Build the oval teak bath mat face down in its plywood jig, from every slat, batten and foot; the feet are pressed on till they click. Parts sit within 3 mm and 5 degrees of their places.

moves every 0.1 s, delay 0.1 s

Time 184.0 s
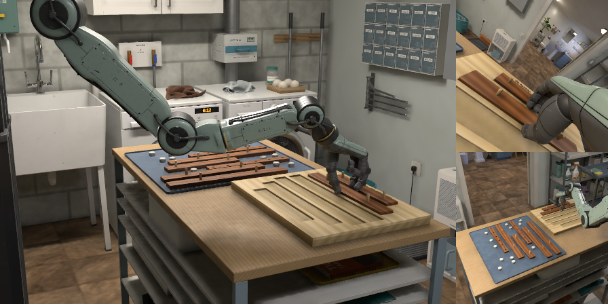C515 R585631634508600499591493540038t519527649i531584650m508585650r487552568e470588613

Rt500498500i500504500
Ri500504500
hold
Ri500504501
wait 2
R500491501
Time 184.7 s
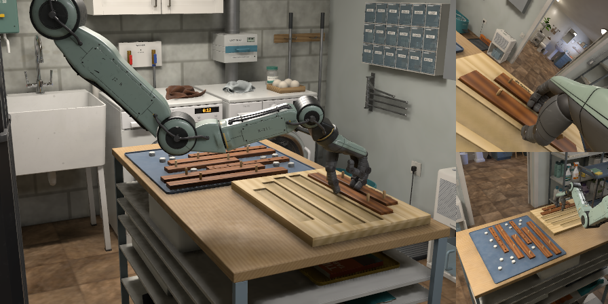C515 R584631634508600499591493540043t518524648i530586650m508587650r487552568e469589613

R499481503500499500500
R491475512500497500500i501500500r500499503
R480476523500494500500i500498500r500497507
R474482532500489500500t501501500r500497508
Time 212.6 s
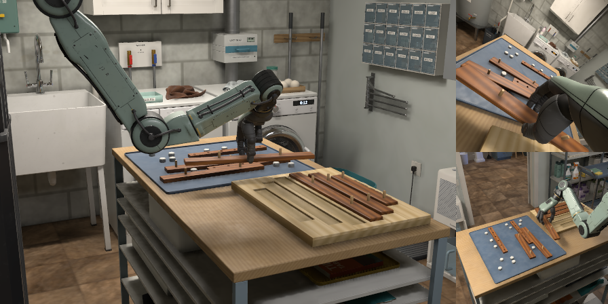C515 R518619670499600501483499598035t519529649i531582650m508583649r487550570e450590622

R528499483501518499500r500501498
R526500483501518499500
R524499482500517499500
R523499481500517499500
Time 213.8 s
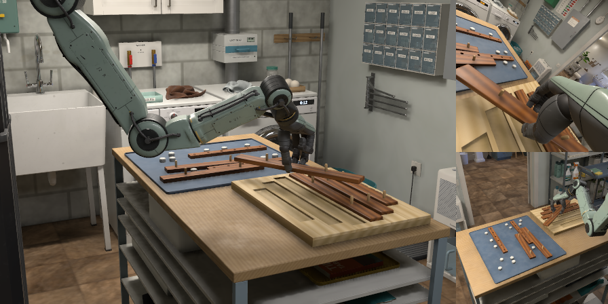C515 R549618644504600503561495579035t519529649i531582650m508583649r487551567e451590612

R515500479500518499500
R514500479500518498500
R512501479500517498500
R511502479500517499500
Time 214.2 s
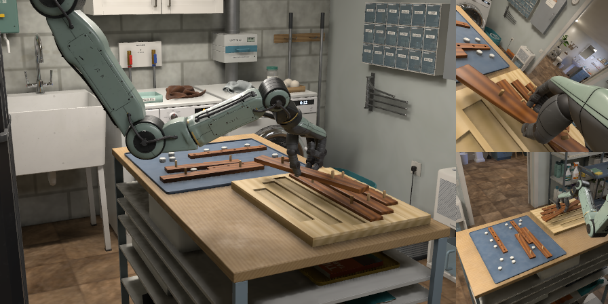C515 R556619635506600502580494560035t519529649i531582650m508583649r487551567e450590611

R510505478500515499500
R509511477499512499500
R506514483499507499500
R503514493
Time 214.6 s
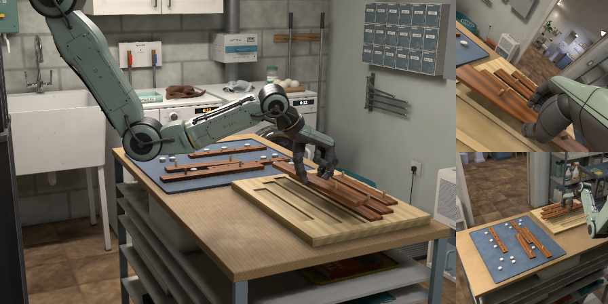C515 R560623625507600500591493541035t519529649i531582650m508583649r487551567e448591609

R501510498
R499504500
R499500501
hold
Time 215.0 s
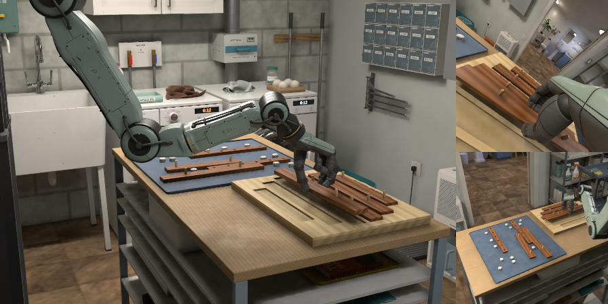C515 R561626624508600500591493541035t519529649i531582650m508583649r487551567e447592609

R500499500500501500500
hold
hold
R500504500500500499500
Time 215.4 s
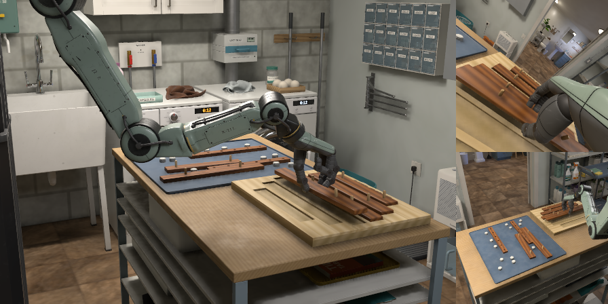C515 R561626624508600500591493540035t519529649i531582650m508583649r487551567e447592609

R500508500
R500509500500500499500
R500507500
R497504501
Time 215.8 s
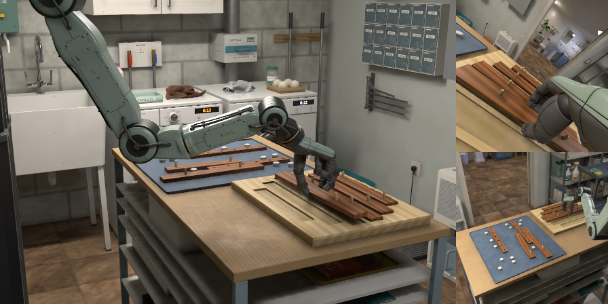C515 R561630624509600500591492540035t519529649i531582650m508583649r487551567e446592609

R495501502
R497500501
R500501500
R501501500
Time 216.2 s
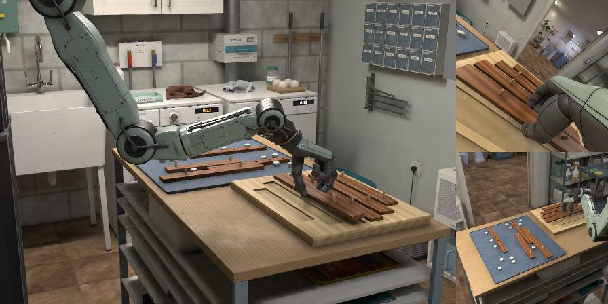C515 R560630624509600500591492540035t520529649i531583650m508583649r487551567e445593609

hold
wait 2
R500500500t501509498i499495499m500496499
Rt501500500i500499500m500499500
Rt500499500i500501500m500501500
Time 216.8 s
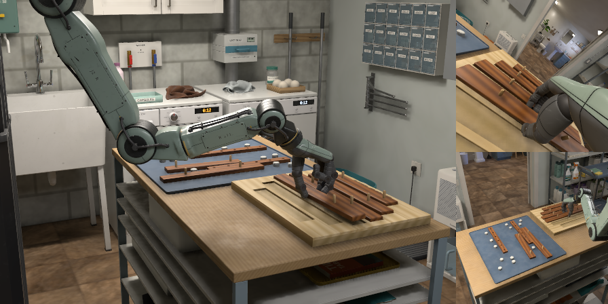C515 R560631624509600500591492540035t520529649i531583650m508583649r487551567e445593609

hold
Rt499500500i500502500m500501500
Rm500502500
Rt500498500i500503500
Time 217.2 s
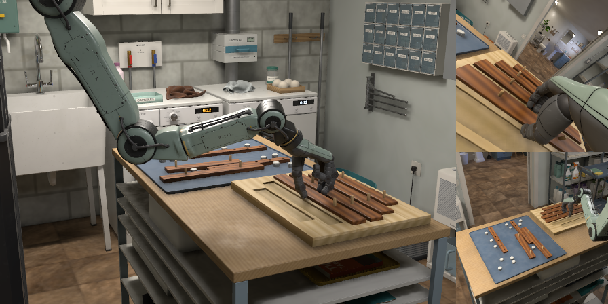C515 R560631624509600500591492540038t520527649i531584650m508584650r487551567e445593609

Ri500503500
Ri500503500
Ri500503500
Ri500503500
Ri500503500
hold
Ri501503501
hold
R500495501i501503501
R500486501i501504501
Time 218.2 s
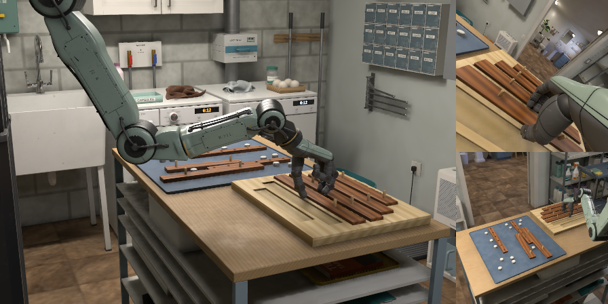C515 R560631624509600500591491540042t519525649i531586650m508586650r487551567e445593609

R495478506500499500500i500501500r500499501
R486475514500496500500i499499499m500501500r500498506
R478480521500492501500r500497508
R476487523500487501500r500498508
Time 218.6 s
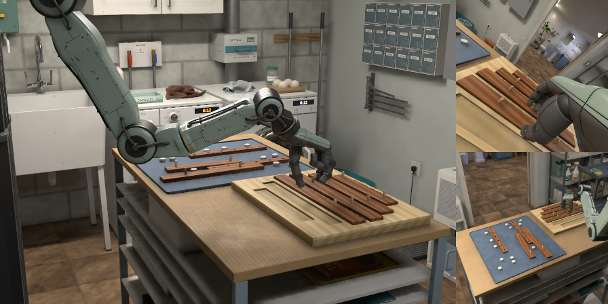C515 R557622627509600500590491543043t519525649i531588650m508586650r487550569e444593610

R476494523500483502500i500499500r500499506
R477498524500482502500r500500504
R477500524500482502500
R476500524500482502500r500500502
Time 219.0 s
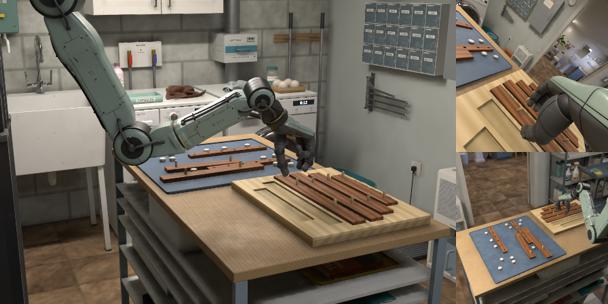C515 R547618638508600502578493562043t520525649i531587650m508587650r487548578e442595611

R475500524500482501500
R476501524500482501500
R476501524500482502500
R477500524500483502500
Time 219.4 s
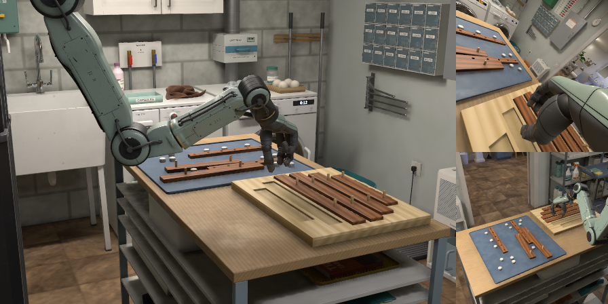C515 R536618649506600503558494581043t520525649i531587650m508587650r487548580e440595613

R477500524500483502500
R477500524500482501500
R476500524500482501500
R476500523499483501500
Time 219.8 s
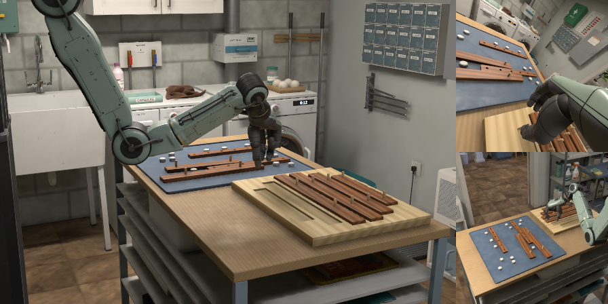C515 R525618660504600503534496594043t520525649i531587650m508587650r487548580e439595616

R477500523499483501500
R477500524499483502500
R476500524500483502500
R476500524500483501500
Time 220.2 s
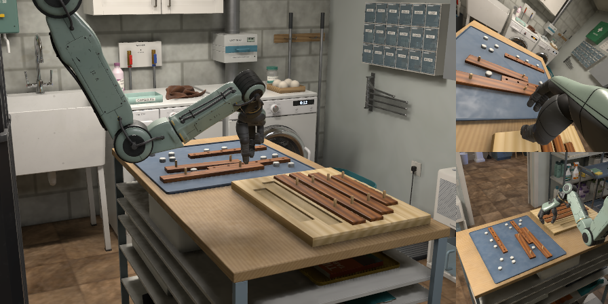C515 R515618670502600502508498600043t520525649i531587650m508587650r487548580e440595619

R477500524499483500500
R477500524499482501500
R476501524499482501500
R477503524500483501500
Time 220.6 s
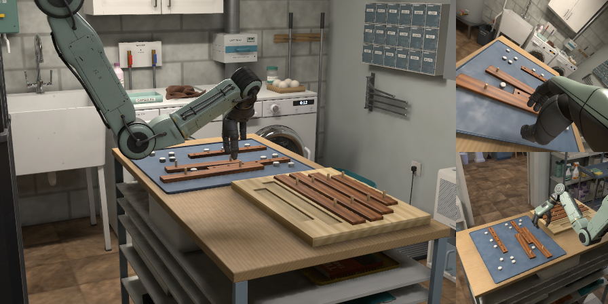C515 R504618681501600501481499598043t520525649i531587650m508587650r487548580e440594624

R477507523500486501500
R478512521500490500500
R484515516500494500500
R493515507
